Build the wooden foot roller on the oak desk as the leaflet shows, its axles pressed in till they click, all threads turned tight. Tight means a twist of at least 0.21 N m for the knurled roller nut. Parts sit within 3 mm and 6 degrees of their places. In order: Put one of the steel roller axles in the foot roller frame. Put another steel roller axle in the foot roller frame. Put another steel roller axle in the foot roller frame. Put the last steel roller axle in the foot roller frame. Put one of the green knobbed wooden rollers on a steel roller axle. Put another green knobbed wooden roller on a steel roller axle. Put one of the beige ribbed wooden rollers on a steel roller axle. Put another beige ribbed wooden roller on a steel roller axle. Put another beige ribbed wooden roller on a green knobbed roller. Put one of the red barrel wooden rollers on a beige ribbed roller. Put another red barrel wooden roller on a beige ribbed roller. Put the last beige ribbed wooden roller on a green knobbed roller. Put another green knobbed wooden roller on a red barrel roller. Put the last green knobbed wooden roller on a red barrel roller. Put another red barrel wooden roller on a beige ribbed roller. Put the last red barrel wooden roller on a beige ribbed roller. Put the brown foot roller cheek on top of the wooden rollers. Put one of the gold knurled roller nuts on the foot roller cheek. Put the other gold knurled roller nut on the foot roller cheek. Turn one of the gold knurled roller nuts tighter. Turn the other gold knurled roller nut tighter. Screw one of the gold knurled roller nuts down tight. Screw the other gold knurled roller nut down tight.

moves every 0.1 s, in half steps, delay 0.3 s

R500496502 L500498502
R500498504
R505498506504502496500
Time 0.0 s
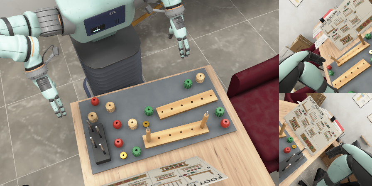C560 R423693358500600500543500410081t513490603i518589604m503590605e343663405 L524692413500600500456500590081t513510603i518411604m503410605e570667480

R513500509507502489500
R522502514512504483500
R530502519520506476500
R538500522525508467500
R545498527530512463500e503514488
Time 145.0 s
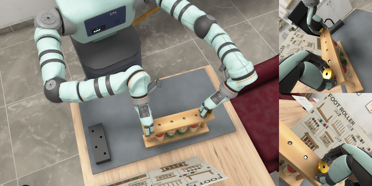C560 R496729350500600500520500402029t512519604i518560605m504560605e417699375 L552729365500600500583500555029t515481605i518439606m503440605e554700444

R496496502502402500500i500501500 L496496504500402500500
R496494502500394498500 L496496504500394500500
R496496500500392498500 L496496504498392500500t499500500m501500500
R498498498500390498500 L496496502498392500500
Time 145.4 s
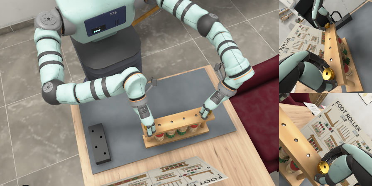C560 R496729350499600501544501410031t512517604i518561605m504561605e412702374 L552729364500600501567499574032t514483604i518438606m503439605e560703450

R498498498500392498500t501505500i500496500m500495500 L498496500500392502500t499495500i500506500m500504500
R498498500500392498500 L498498500500392502500
R498496502500392500500i500496500m500495500 L498498500498392500500t500495500i500506500m500504500
R500496502500392500500t500499500i499500500m499500500 L498496502500390498500t500499500i499502499m500499500
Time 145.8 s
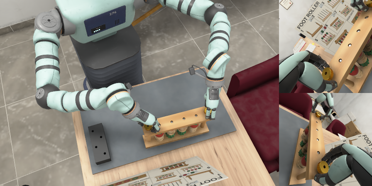C560 R496729350499600500596501471032t512517604i518562605m504562605e406709374 L552729365501600501491499600033t513483605i518438606m504438605e566699459

R498496504500440498500t500504499i499497499m500499499 L498494504500440498500t500495499i499504499m500501500
R499496506498530500500t500510498i500494499m500498499 L498494504500530498500t501490497i499507498m500502499
R496496504498590502500t501511497i500493498m500497499 L499494506502588500500t501489497m500503499
R496496504498606500500t502511497 L499494506500606500500t500489497i500508498m500503499
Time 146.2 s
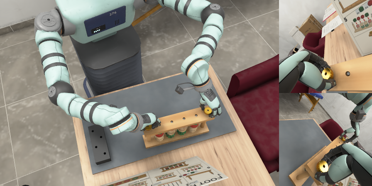C560 R496729350500600501586500551025t513520604i518559605m503557605e421705376 L552730364499600500420500560025t513479605i518442606m503441605e560692449

R498496504500608498500t503511497i499493498m500497499e449508493 L500494504500610502500i500509497
R500496504500608498500 L502494502500610502500t500488497i500510497m501504499
R500496502500608498500t503512497i500492498m500496499 L500494500498610500500
R498496502500608498500 L500494500498610502500
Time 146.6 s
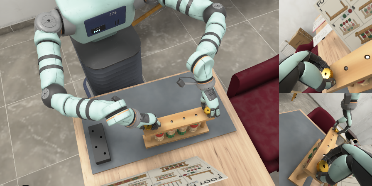C560 R496729350499600500600501506022t512522604i518558605m503556605e409708374 L551730365501600501457500590022t514477604i518443605m503442605e565696456

R498496504500608500500t502506499i500496500m500498500 L500494502500608502500t500494498i499504499m500502499
R500496502500610500500t500499500i499500500m500501500 L500494500500608502500t500499500i500499500m499500500
R500494502500560500500i499501500 L498494500498560502500t500501500i500499500m500499500
R498496502500470502500t500499500i499502500m500502500 L494494503498472500500t499501500i500499500m500498500
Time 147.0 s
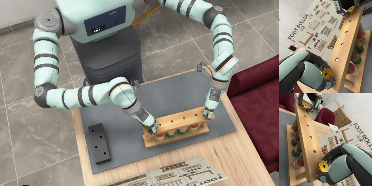C560 R496729350500600500571500430022t512522604i518558605m503556605e406704373 L552730365501600501538499593022t514478604i518444605m504443605e564702456

R498496504500412502500t501498500i500502500m500503500 L496496504500412498500t499501500i500498500m500497500
R496496502498394500500 L496496504498394500500t499502500i500497500m500496500
R496496500500390498500 L496496502498392500500m500498500
R496496498500390498500i500499500 L496496500500392502500t500502500
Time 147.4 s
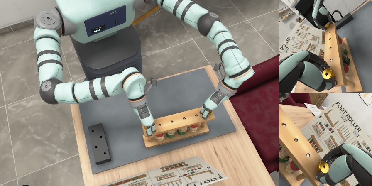C560 R496729350500600501544501410026t511520604i517559605m503558605e411700374 L552729364501600501566499575026t514480605i518442605m503442605e560702450

R498498498500392500500t501505500i500496500m501496500 L498496500498392502500t499495500i499504500m500504500
R498498498500392500500t501504500 L498498500498392500500t499495500
R500496500500392498500t501502500i500501500m500498500 L498496502500392500500i500504500m500504500
R498496502500392498500t500503499i500497499m500501499 L498494502500392500500t500499500i500501500m500499501
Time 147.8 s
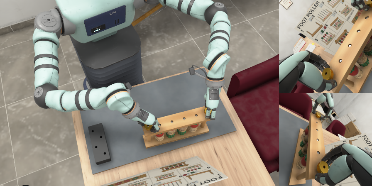C560 R496729351500600500596500471029t512519604i517561605m503560605e405707373 L552729365500600501490499600030t514482604i518439605m503438605e566698459

R499496506t500508498i500493498m500500499 L498494502500440498500t501494498i500503499m500501499
R499496506498530500500t501512497i500491498m500497499 L498494504500528498500t502489497i499507498m500503499
R496496504498590502500 L498494504500588500500t502488497
R496496504500606500500t502512497e430522487 L498494504500606500500t501488497i499507498
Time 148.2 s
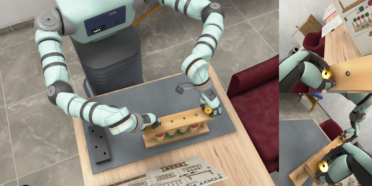C560 R496729350500600501586499551025t513521604i517560605m503558605e420704376 L552730364499600500420499560025t512479605i518441606m503441605e560691450

R498496504500608500500m500497499 L498494504500610500500t500488497i500508498
R500496502500610500500 L500496502500610500500m501503499
R500496502500608498500 L500494500500610502500
R498496504500608498500 L500494500500608502500
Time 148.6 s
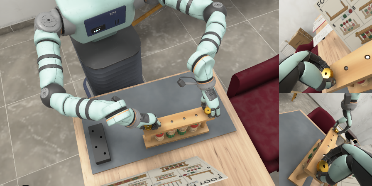C560 R496729350499600500600500506022t512523604i518558605m503557604e409708374 L552729365500600501457500590022t514477604i517442605m503442605e565695457

R498496502500608500500t502506499i500496500m500499500 L498496500498608502500t500494498i500504499m500502499
R500496502498608500500t500499500i500499500m500499500 L498494500498608500500t500499500i500499500m499500500
R500496502498584500500i500501500m500501500 L496494502500584500500t500501500m500499500
R498494500498540500500t501499500i500502500m500502500 L494496503500540500500t499501500i500498500m500498500
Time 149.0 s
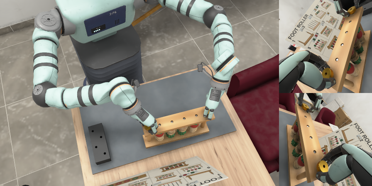C560 R496729350500600501571501430022t511523604i518558605m503557604e406702373 L552729365501600501538499592022t514477604i518442605m504442605e565701456

Rt501499500i500503500m500503500 Lt499501500i500498500m500497500
Rt501499500 Lt499502500i500497500m500496500
Rt501499500i500500499 Li500499500m500498500
R498498502i500499500
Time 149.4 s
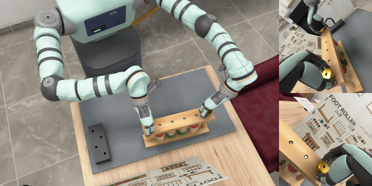C560 R496729350501600500520500402026t510520604i518559605m503558604e415695374 L552729364500600500583500556026t515479605i518441605m503441605e555700444

R498498502500484500500 L498496502500484500500
R498498504500440500500 L498496504500440500500
R498496504500406500500 L498496504500406498500
R498496504500394500500t500499500i500501500m500501500 L498496504500394500500t500501500
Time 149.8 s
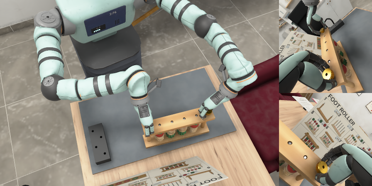C560 R496729350500600500520500402029t511519604i518560605m503560605e416694374 L552729364500600500583500556030t514481605i518439605m503438605e554699444

R496496500500390500500t501498500 L498496504498392500500t499502500i500499500
R498498500500390498500i500502500m500501500e496542504 L496498502498392500500
R498498500500392498500t501504500i500496500m500496500 L498498500498392502500t499495500i500504500m500504500
R498498500500392498500 L500496500498392502500
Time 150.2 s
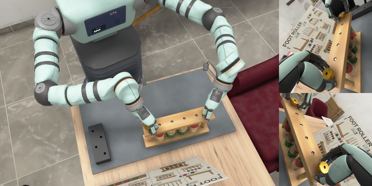C560 R496729351499600500573501431029t512519604i518560605m503560605e406702373 L552729365501600501535499594030t514481605i518439605m503438605e565701457

R498496500500392498500 L498496502500392500500i500504500m500504500
R500496502500392500500t500499500i499500500m500501500 L498496502500392500500t500499500i499500500
R500496504500426500500t500505499i499497499m501500500 L500494502500426498500t501495499i499503500m501500500
R500496504498510500500t500510498i499493499m501498500 L498494502500510498500t501490497i499506498m500501499
